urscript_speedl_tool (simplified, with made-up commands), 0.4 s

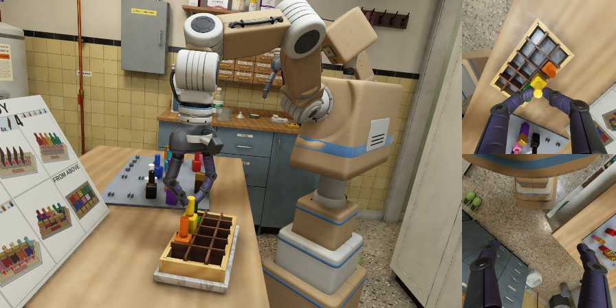R 190 83 1222, 0 100 0, -68 0 -73, 126, tips 0 -74 146, 0 74 147. L -53 246 531, 1 100 0, -81 1 -59, 10, tips 0 12 145, 0 -14 146. Base. Camera 1223, 3 27 96, 99 -10 0

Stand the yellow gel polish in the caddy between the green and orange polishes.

right: speedl(in_tool([0.000, 0.000, 0.000, 0.00, 0.00, 0.00]), a=5)
right: rq_move(0)
right: set_thumb([0.000, 0.000, 0.000])
right: set_index([0.000, 0.000, 0.000])
left: speedl(in_tool([-0.002, 0.001, 0.023, 0.00, 0.00, 0.00]), a=5)
left: rq_move(255)
left: set_thumb([0.000, 0.000, 0.000])
left: set_index([0.000, 0.000, 0.000])
set_base([0.000, 0.000, 0.000])
